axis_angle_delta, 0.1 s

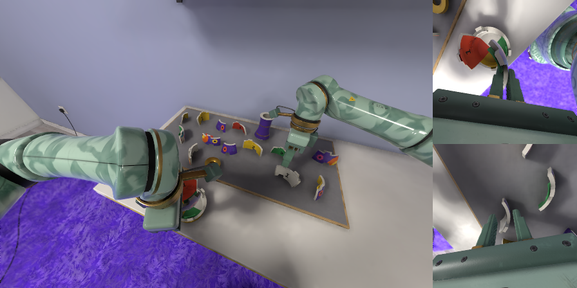R 480 -270 85, -12 9 -99, 80 -58 -15, 30. L 342 62 119, 15 0 -99, -99 3 -15, 8. Base. Camera 191 -10 462, 71 -8 -70, -11 -99 0

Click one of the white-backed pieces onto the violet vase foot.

right position: 0.1 -1.2 -0.1; rotation: -0.24 0.04 -0.97 2.1
left position: -0.8 -1.0 -0.2; rotation: -0.31 0.06 -0.95 1.6; gripper: 0.0
base: 0.0 0.0 0.0
